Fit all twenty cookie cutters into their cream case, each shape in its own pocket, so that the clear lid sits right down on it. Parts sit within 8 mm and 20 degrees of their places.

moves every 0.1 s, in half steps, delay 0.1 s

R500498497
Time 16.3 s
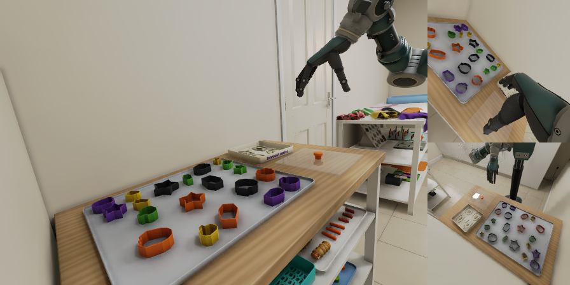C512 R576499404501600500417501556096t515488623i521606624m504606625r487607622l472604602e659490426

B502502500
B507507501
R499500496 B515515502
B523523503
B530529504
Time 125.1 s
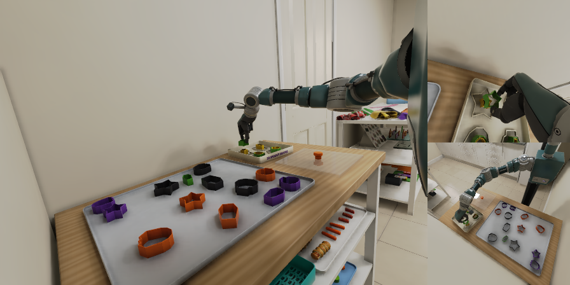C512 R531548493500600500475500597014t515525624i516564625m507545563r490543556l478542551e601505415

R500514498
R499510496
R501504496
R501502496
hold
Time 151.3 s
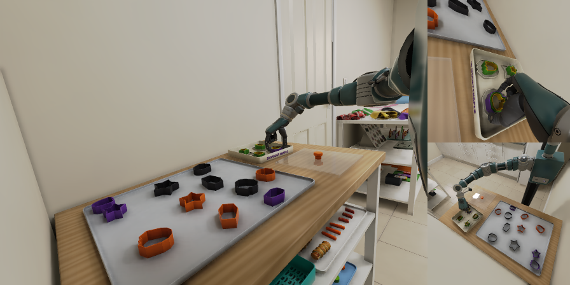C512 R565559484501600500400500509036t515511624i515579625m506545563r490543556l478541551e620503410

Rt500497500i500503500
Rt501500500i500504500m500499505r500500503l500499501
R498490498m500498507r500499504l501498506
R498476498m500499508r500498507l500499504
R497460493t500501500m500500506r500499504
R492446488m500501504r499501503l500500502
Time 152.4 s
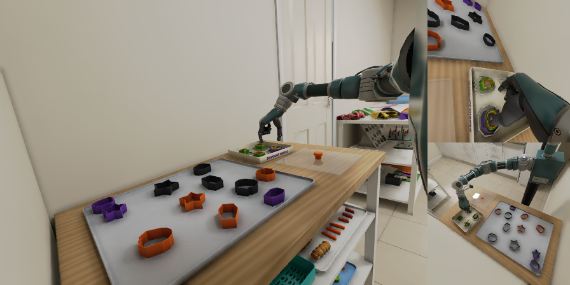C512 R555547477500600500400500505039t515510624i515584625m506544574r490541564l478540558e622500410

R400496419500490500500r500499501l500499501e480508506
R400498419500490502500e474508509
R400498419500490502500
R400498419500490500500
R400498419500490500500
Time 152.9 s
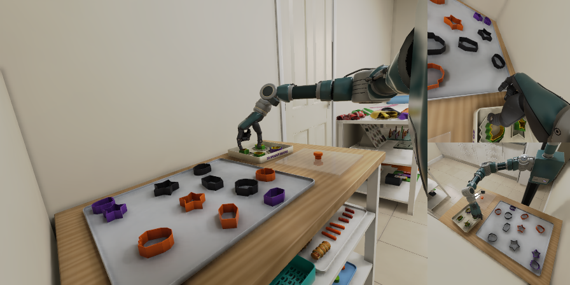C512 R527547456500600500400500496039t515510624i515584625m506544574r490540566l479539560e617501412

R400498419500488502500
R400498421500488502500
R400498421500490500500e426508512
R400498421500490500500
R400498421502490500500
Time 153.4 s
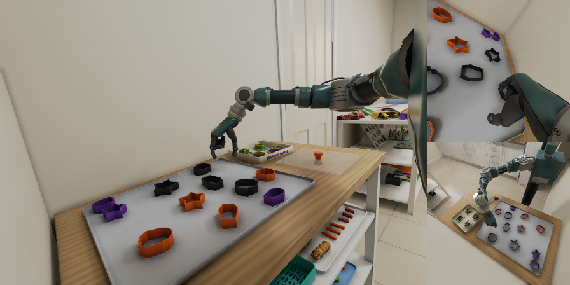C512 R500547435500600500401500486039t515510624i515584625m506544574r490540566l478539560e600505415

R402500419500490500500
R402498419500490502500
R400498421500490502500e406502489
R400498421502490502500
R400496421502490500500
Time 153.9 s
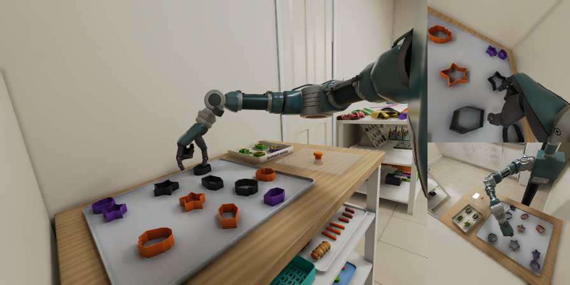C512 R472547414500600500403500476039t515510624i515584625m506544574r490540566l478539560e575507415

R400500419500490500500
R400502421500488502500
R402510421502488502500
R402516421502490502500e400500441
R407520426500492500500e405496434
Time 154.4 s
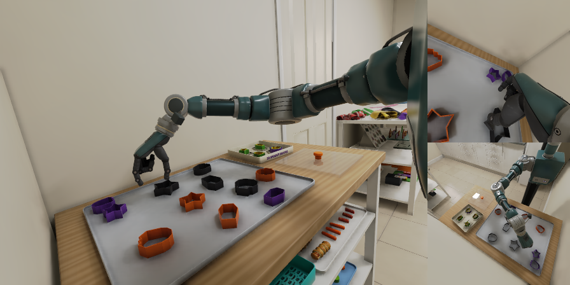C512 R444548393500600500406500466039t515510624i515584625m506544574r490540566l478539560e547508404

R417520434500492500500e416498430
R437518449500494502500e435500440
R460512465502496502500
R479504482
hold
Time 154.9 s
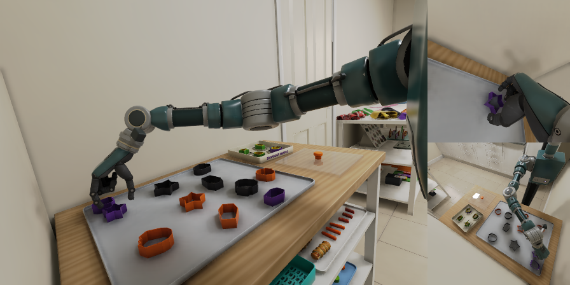C512 R425553378500600500408500460039t515510624i515584625m506544574r490540566l479539560e528507389

R498500498
hold
hold
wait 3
R503500496
hold
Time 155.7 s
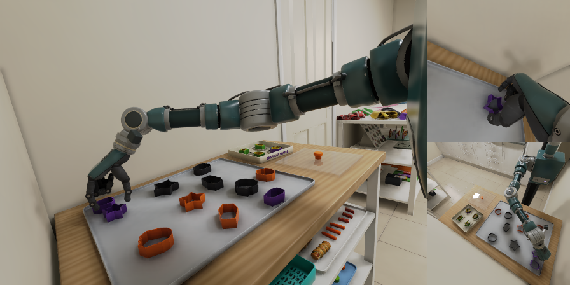C512 R423553377500600500408500460039t515510624i515584625m506544574r490540566l478539560e526507387

R502500498
hold
hold
R500512500t500502500i500497500
R498524502t500504500i500495500
R498526500t500504500i500495500
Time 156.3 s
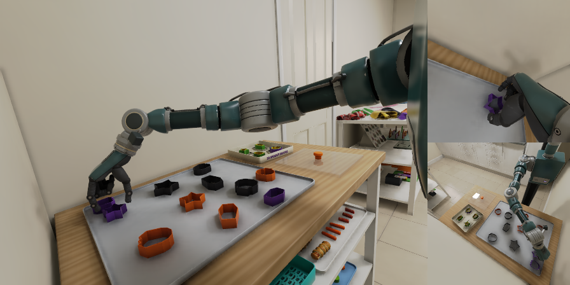C512 R424555378500600500408500460037t515511624i515582625m506544574r490540566l479539560e526507387

R498520498500500500500t500504500i500495500
R501514496t500504500i500495500
R501508496i500495500
Rt500504500i500495500
Rt500504500i500496500
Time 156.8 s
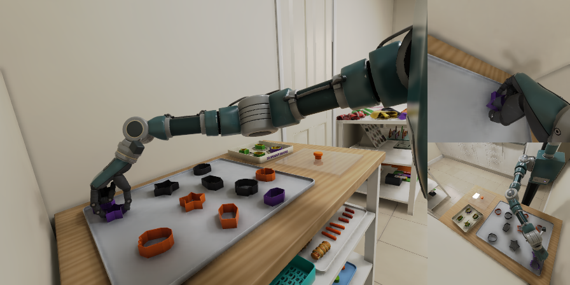C512 R423560378500600500408500460027t515516625i515574625m506544574r490540566l479539560e526510386

Rt500504500i500496500
Rt500505500i500496500
Rt500505500i500496500
Rt500501500i500498500
Rt500504499i500496499
Rt500508498i501492498m500500497r500501498l501501498
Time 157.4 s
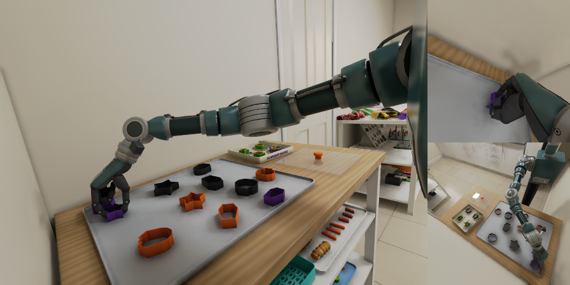C512 R423560378500600500408500460020t515521625i515570626m506544574r490540566l479539560e526510386

Rt500512497i501489497r500500497
R502484498t501511498m500500497r500500497l501500497
R502468498t501511498i501489498m500500497r500500497l500500497
R504450499500502500500m500500497r500500497
R509444504m500500497r500500497l500500498
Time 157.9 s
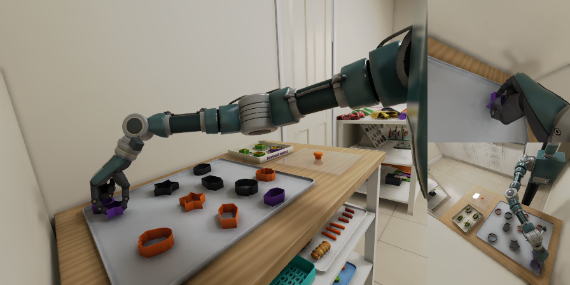C512 R423557378500600500408500460019t515522624i515569625m507544570r490540562l479539556e526509387

R524454523500508500500m500500497r500500497l501501498
R544472544500514500500
R566486566500520500500m500500497r500501497l500501498e567496562
R581494584500524500500e582498568
R589498593498526500500m500500497l500501498e594506562
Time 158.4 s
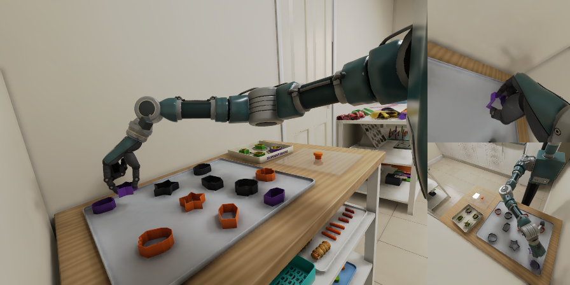C512 R432547388500600500405500470019t515522624i515569625m507544566r491540558l479540553e536505397

R591500594498526500500e593504553
R589500595500528498500m500501498r499501499l500501499
R589500595500528498500
R591500594500528500500
R591500596500528500500r500502499
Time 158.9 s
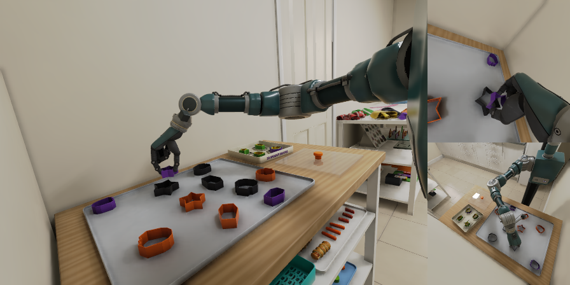C512 R456547414500600500400500495019t515522624i515569625m507545563r490542556l478542551e562506412

R591500596500526498500e578492518
R589500595500526498500e575488513
R589498595500528500500e572490508
R591500596500528500500
R591498596500528498500
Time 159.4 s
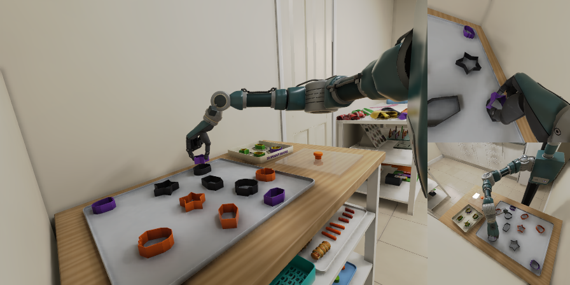C512 R481547441500600499402500521019t515522624i515569625m507545562r490543555l478542551e584504416

R589498595500528498500
R589498595502528498500
R589500595502528500500
R587498593500526500500e531488498
R584498590500526500500
